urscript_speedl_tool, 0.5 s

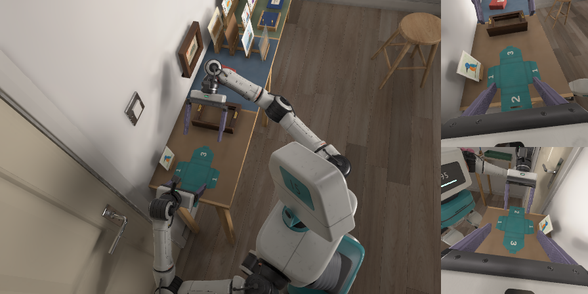R -170 1018 603, -22 62 -75, -96 0 29, 128. L -225 1102 436, 19 76 62, 96 0 -29, 102. Base. Camera 1151, -9 88 47, 100 10 0

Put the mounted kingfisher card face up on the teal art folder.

speedl(in_tool([-0.004, 0.009, 0.009, 0.01, 0.01, 0.00]), a=5) # right
rq_move(0) # right
speedl(in_tool([-0.003, -0.002, 0.006, 0.00, -0.01, 0.00]), a=5) # left
rq_move(52) # left
set_base([0.000, 0.000, 0.000])
